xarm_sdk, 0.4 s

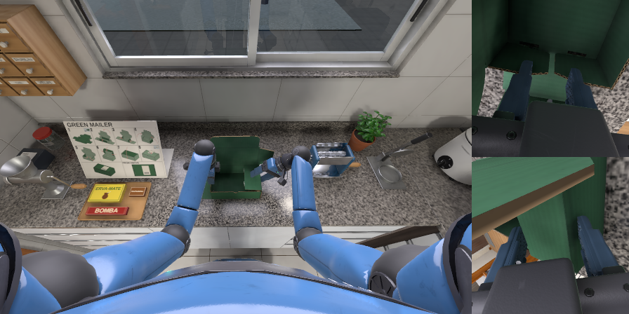R 504 -111 101, 0 67 -74, 1 -74 -67, 60. L 510 108 85, 2 0 -100, -100 -1 -2, 41. Base. Head -1 56. Camera 96 -2 850, 57 -1 -82, -1 -100 0
right.set_servo_cartesian([504.3, -110.6, 101.1, -138.1, -0.2, 0.4])
right.set_gripper_position(547)
left.set_servo_cartesian([510.4, 107.9, 85.4, -179.1, 0.0, -89.5])
left.set_gripper_position(370)
base.move(0.0, 0.0, 0.0)
head.move(-0.8, 55.5)

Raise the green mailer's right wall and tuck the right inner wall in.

right.set_servo_cartesian([507.4, -111.1, 92.5, -141.9, 0.1, 0.4])
right.set_gripper_position(438)
left.set_servo_cartesian([511.3, 108.1, 73.2, -180.0, -0.2, -89.7])
left.set_gripper_position(381)
base.move(0.1, 0.0, 0.0)
